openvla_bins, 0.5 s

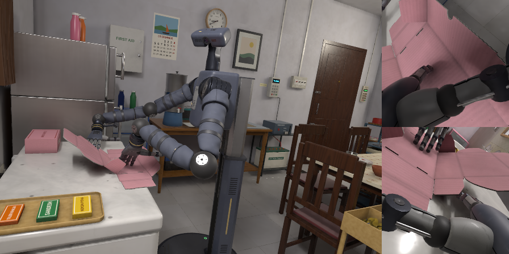R -510 149 1333, -4 100 -4, 26 -3 -97, 96, tips 122 1 32, 27 144 97, 4 154 102, -18 145 97, -39 125 83. L -250 198 1062, -9 99 -7, 44 -3 -90, 96, tips 122 -1 32, 25 -144 96, 2 -157 97, -18 -144 97, -39 -120 89. Base. Camera 1281, 10 -98 -19

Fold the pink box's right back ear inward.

147 124 138 129 122 127 255 128 128 128 128 128 128 128 128 128 128 128 128 128 128 128 128 128 128 128 128 128 255 128 128 128 128 128 128 128 128 128 128 128 128 128 128 128 128 128 128
